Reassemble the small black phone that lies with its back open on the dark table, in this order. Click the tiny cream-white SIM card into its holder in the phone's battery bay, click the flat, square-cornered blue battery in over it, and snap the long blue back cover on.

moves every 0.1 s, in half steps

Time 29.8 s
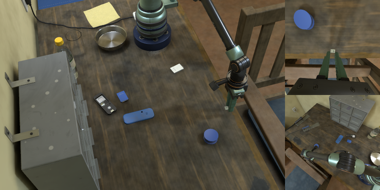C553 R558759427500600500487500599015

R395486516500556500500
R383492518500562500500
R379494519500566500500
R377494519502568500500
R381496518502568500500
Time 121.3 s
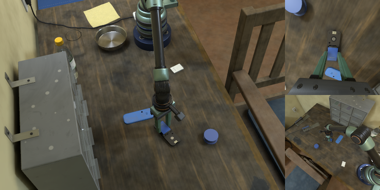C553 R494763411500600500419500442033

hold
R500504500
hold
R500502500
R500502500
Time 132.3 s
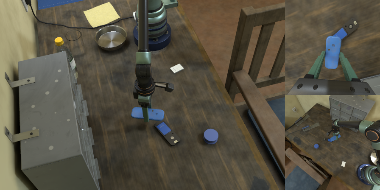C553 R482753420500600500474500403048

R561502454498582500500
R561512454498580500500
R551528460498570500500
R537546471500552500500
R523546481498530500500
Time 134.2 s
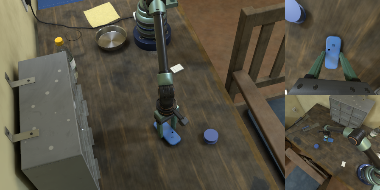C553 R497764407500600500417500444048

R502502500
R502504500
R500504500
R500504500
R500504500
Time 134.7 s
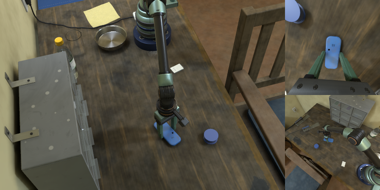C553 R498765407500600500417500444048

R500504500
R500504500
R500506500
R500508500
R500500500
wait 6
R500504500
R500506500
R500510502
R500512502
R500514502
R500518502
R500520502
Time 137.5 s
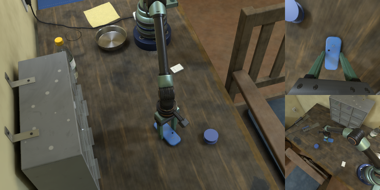C553 R498767407500600500417500444048

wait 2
R500494500
R498488500
R491486506
R478488514
R460490526500498500500
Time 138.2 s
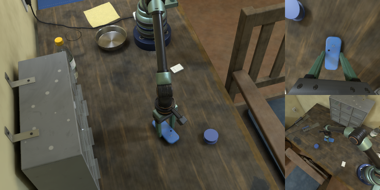C553 R495764409500600499417500444048

R442494535502494500500
R429496544502494500500
R422498549500496500500
R420498550500496500500
R420498550502496500500
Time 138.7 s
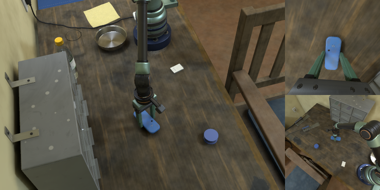C553 R477763421500600499420500440048

R420498550502496500500
R420500552
R418500552
R418502552
R418502550500500500500
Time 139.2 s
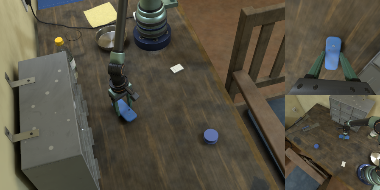C553 R455763435500600500421500439048

R422502549
R430502542
R445504535
R464508523
R480508514
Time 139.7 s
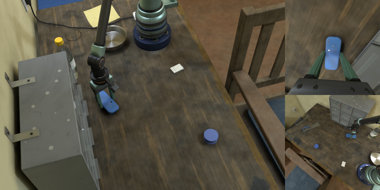C553 R439764445500600500421500439048

R491506506
hold
hold
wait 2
R502502500
R502504500
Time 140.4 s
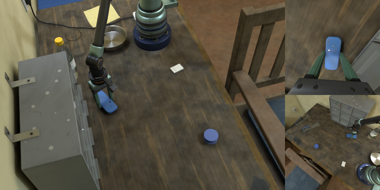C553 R438766446500600500421500439048

R500506500
hold
R500504500
R500504500
R500504500
R500500500
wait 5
R500500500500500500512
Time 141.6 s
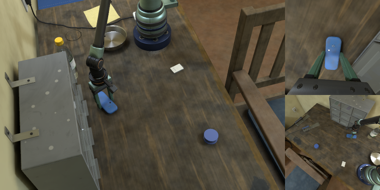C553 R438767446500600500421500439048

hold
hold
hold
R500496500
R500486500
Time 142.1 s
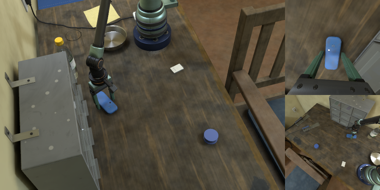C553 R438766446500600500421500439060

R500470502
R503448506
R507432513
R512428522
R515436528
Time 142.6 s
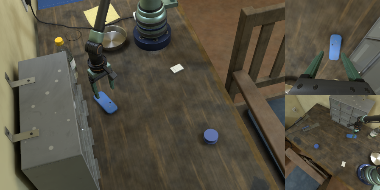C553 R440750449500600500421500439060

R513454524
R510474519
hold
hold
R500500500
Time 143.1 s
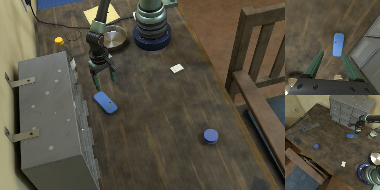C553 R441745452500600500421500439060

hold
hold
hold
hold
hold
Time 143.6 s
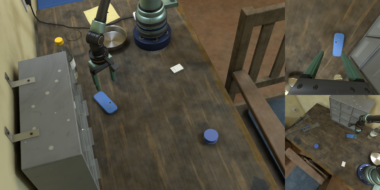C553 R442745452500600500421500439060

done
